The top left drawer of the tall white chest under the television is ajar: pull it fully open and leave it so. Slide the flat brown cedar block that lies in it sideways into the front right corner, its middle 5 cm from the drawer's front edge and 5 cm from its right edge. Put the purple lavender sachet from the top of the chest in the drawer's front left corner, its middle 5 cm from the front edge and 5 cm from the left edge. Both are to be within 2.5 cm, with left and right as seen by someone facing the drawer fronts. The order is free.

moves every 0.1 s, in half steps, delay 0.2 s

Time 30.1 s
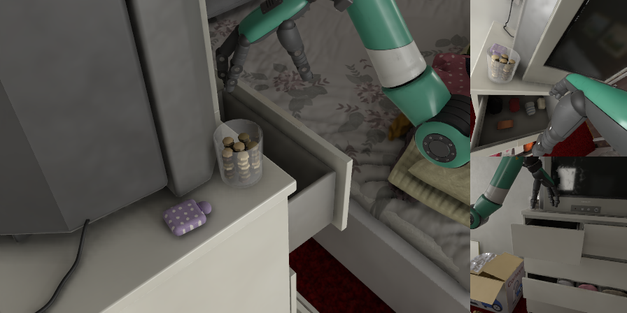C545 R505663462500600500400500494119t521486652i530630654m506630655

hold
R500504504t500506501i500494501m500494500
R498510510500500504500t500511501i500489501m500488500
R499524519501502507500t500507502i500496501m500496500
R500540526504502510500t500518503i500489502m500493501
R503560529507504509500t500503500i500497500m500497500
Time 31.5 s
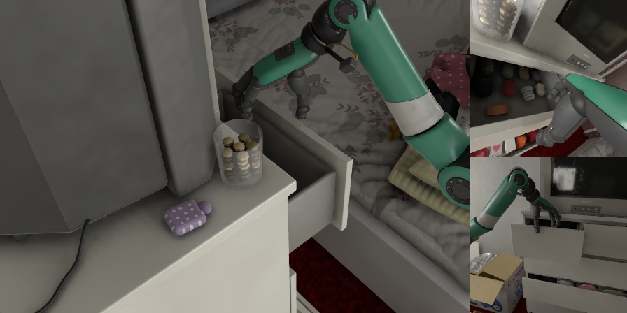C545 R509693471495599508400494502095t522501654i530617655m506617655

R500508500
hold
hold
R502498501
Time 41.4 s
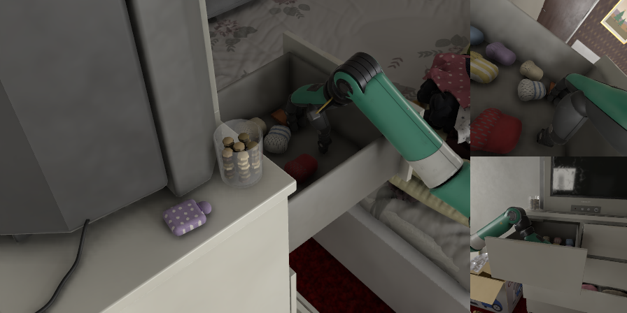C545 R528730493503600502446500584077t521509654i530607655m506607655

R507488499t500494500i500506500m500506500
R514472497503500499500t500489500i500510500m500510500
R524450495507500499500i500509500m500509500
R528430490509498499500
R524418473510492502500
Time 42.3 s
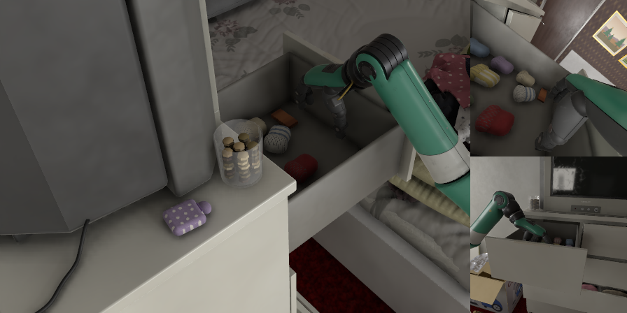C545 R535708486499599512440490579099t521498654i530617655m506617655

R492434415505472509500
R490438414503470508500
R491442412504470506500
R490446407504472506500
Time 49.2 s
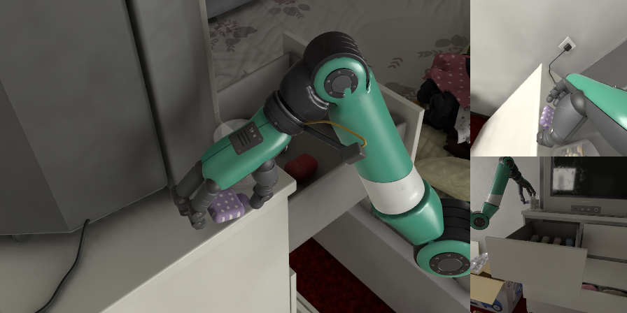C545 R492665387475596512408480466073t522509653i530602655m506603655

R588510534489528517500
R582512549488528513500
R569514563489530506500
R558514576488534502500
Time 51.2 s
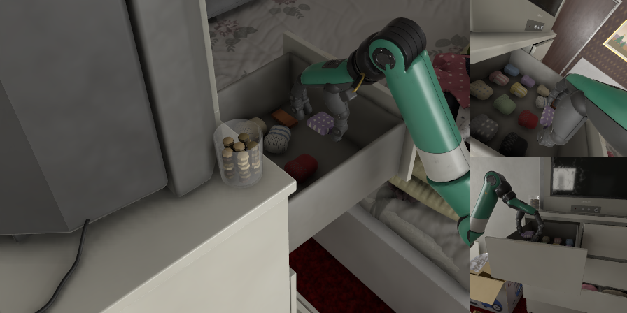C545 R530697468498600501439498579070t522510653i529600654m505602654

R528556527501532487500
R534560512501534487500
R538566496502534490500
R540566486504532491500
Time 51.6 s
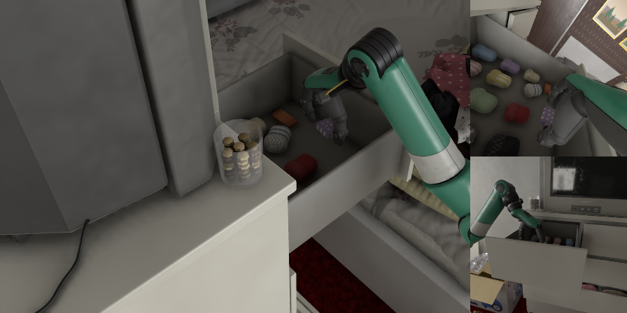C545 R537709475508600498460505592070t522510653i529600654m505601654

R537562483504526491500
R529554486503520493500
R520540489503514497500
R513530490503508499500
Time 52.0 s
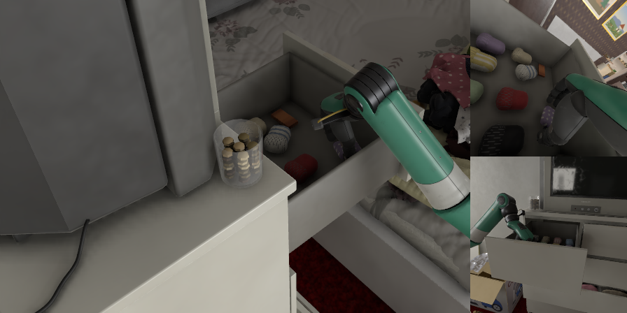C545 R545723472513599498480505598070t522510653i529600654m505601654

R507526492501504498500
R503520497
R503512499
hold
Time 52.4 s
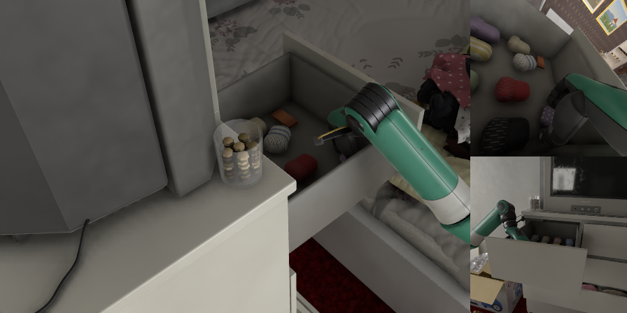C545 R547729471513599499484504599070t522510653i529600654m505601654

hold
Rt500505500i500497500
Rt500502500i500499500m500499500
Rt500499500i500501500m500501500
Rt500499500i500502500m500502500
Rt500498500i500502500m500502500
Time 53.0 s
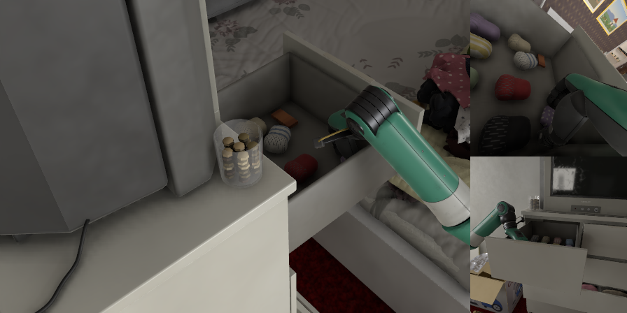C545 R547729471513599499484504599072t522509653i529601654m505602654

Rt500498500i500502500m500503500
Rt500494500i500507500m500507500
Rt500491500i500514500m500510500
Rt500494500i500510500
Rt500499500
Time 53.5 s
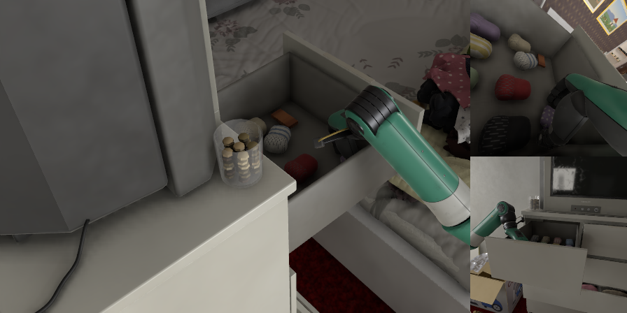C545 R547729471513599499484504599083t521504653i529607654m505608654

R500498500
R497488501
R497478503
R493466508502498501500
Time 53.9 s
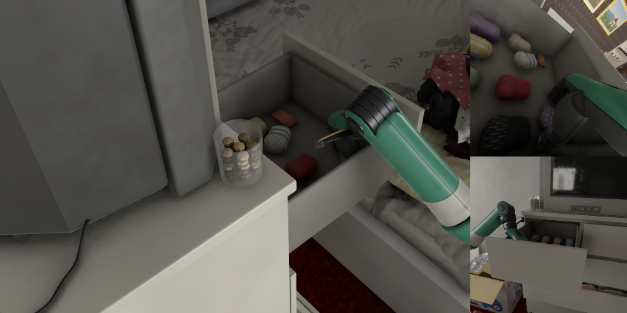C545 R547729471513599498484504599093t521501653i529615654m505614654

R487456512504494502500
R480438518507490505500
R475422520508486507500
R473412519511484509500
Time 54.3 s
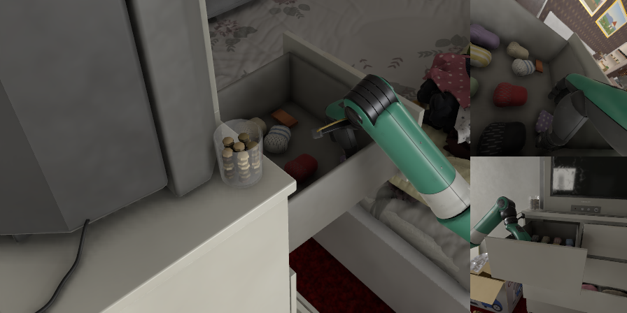C545 R544720473512599501481501598093t521501653i529615654m505614654

R474406515514484512500
R482404508519486517500
R487406499522488520500
R496418488520490519500
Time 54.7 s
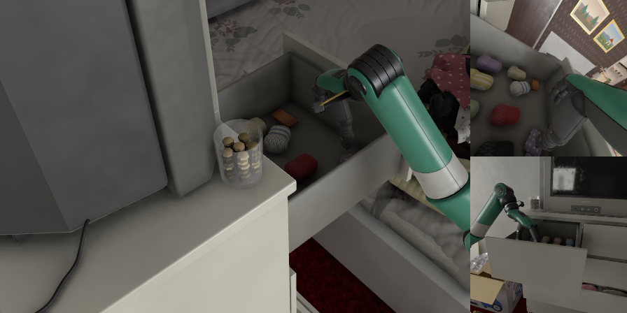C545 R538700477503599512470490595093t521501653i529615654m505614654

R503434482519494517500
R505456483514496512500
R503474488508498507500
R502490494503500503500
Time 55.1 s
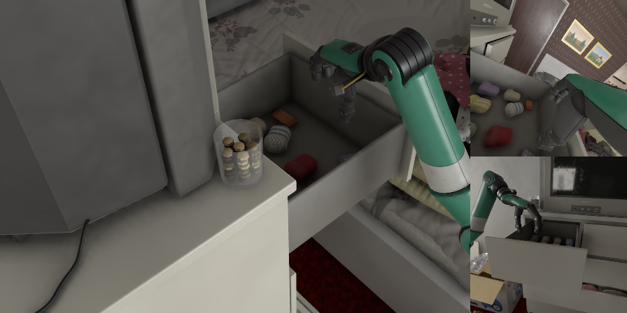C545 R537684475489596526467471590093t521501653i529615654m505614654

hold
hold
hold
hold
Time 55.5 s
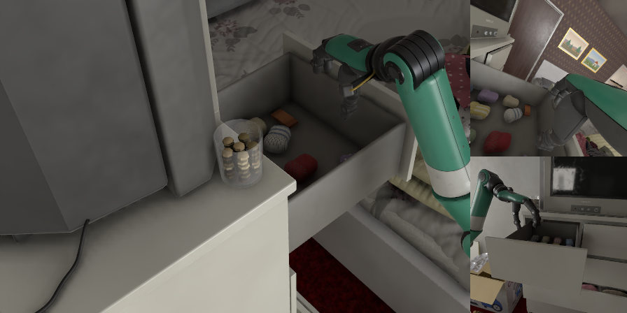C545 R537681474486595529467468589093t521501653i529615654m505614654

hold
hold
hold
hold
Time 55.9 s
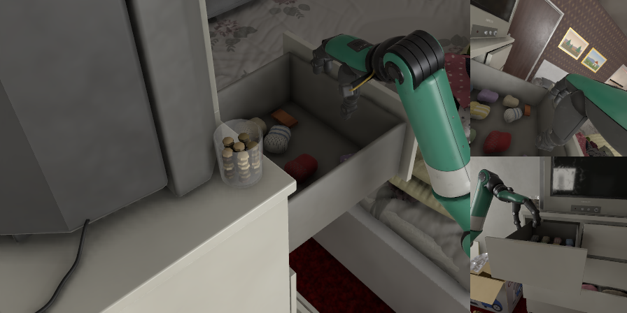C545 R537681474487595528467469589093t521501653i529615654m505614654

hold
hold
hold
hold
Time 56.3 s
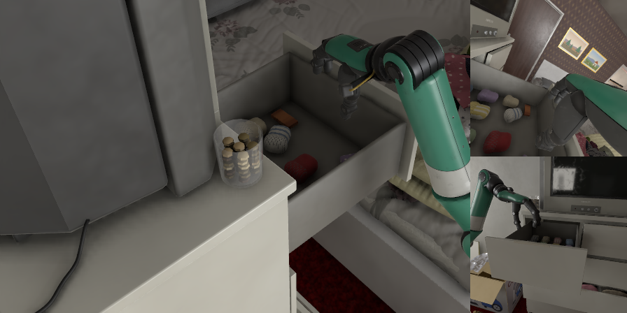C545 R537681474487595528467469589093t521501653i529615654m505614654

done
